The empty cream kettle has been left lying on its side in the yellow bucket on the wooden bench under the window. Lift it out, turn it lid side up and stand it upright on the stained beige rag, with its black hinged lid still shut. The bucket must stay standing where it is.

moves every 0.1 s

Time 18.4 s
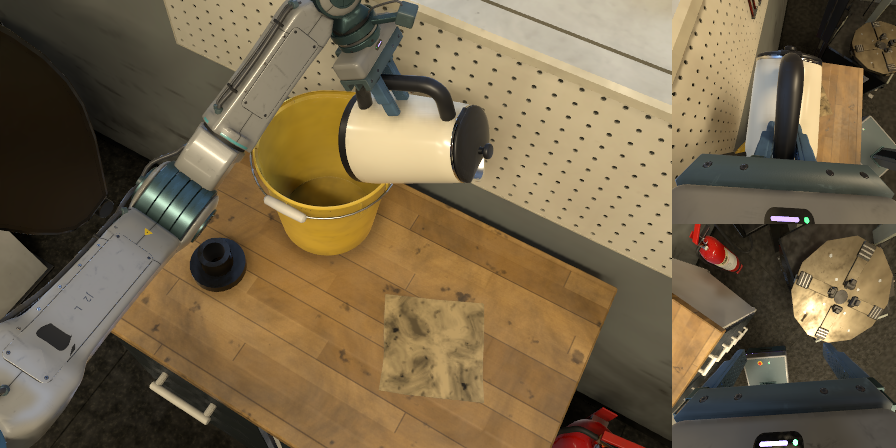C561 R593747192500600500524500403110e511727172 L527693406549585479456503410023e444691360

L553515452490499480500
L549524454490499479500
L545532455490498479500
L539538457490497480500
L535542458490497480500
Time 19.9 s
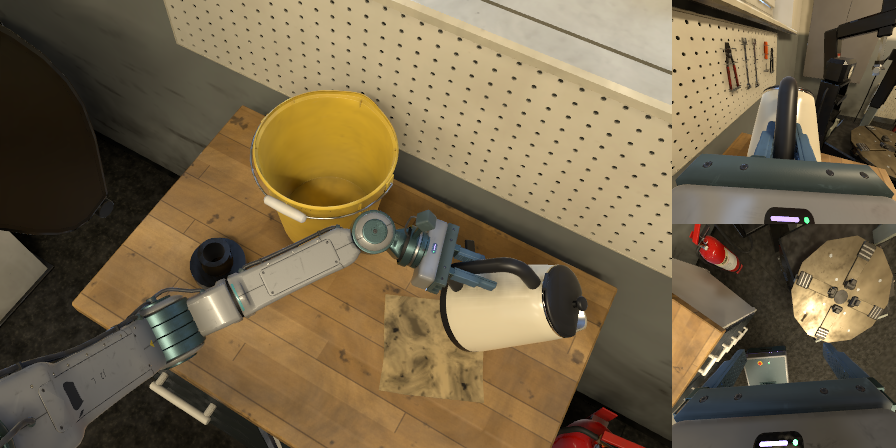C561 R594747192500600500524500403110e511727172 L567745356594519473472502404022e433739331

L504530470496495491500
L503522477497496493500
L501512485
hold
hold
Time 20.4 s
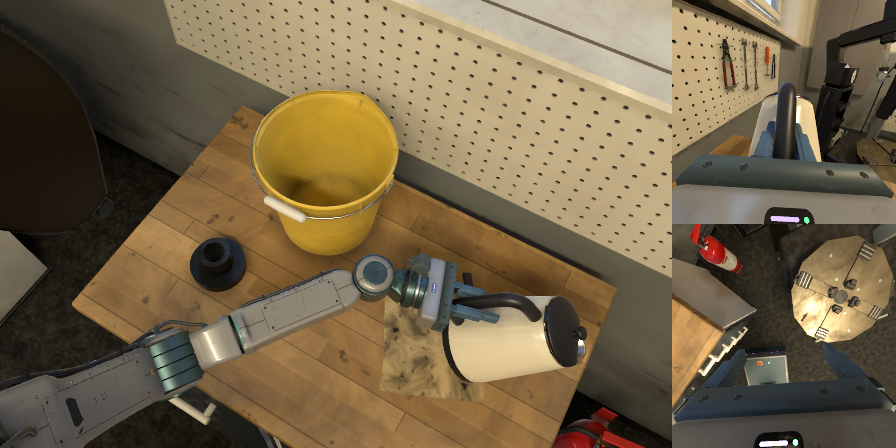C561 R594747192500600500524500403110e511727172 L569755348597511478478501403023e433745322

L498497497499500498500
hold
hold
hold
L494502501
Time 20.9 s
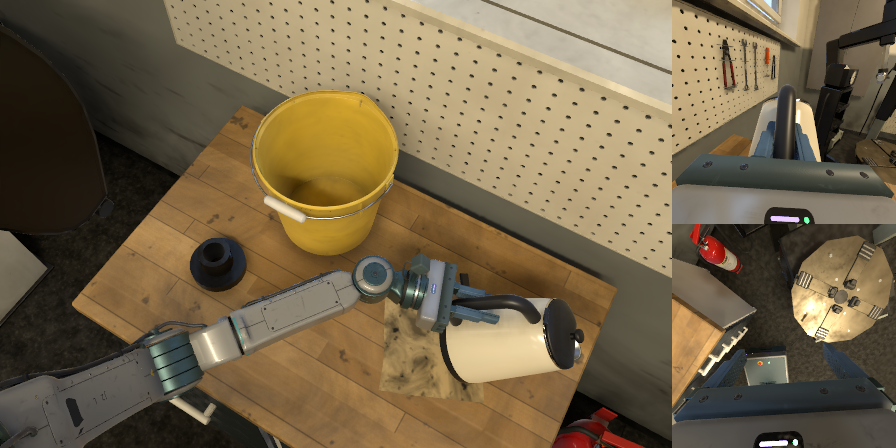C561 R594747192500600500524500403110e511727172 L569755348597510478478500403023e433746322

L490507504
L486513506
L485515506
L487515505
L490515504
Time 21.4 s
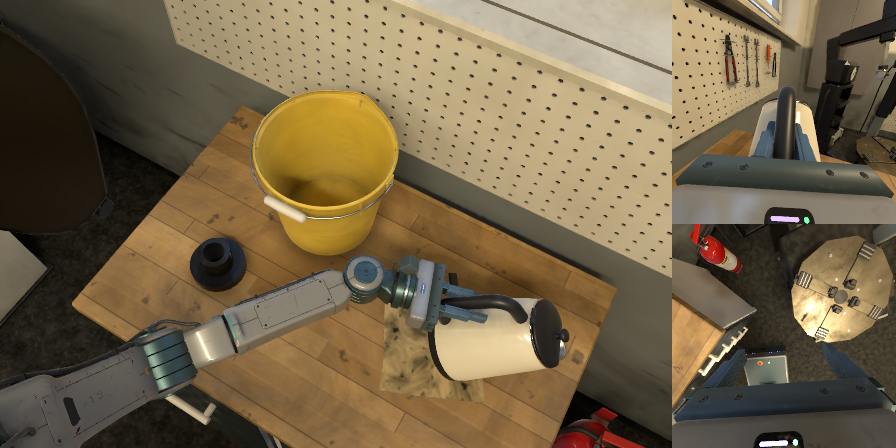C561 R593747193500600500524500403110e511727172 L565760350597510478478500403023e430746323

L493514502
L494513501
L491513500
L487515502
L482518504
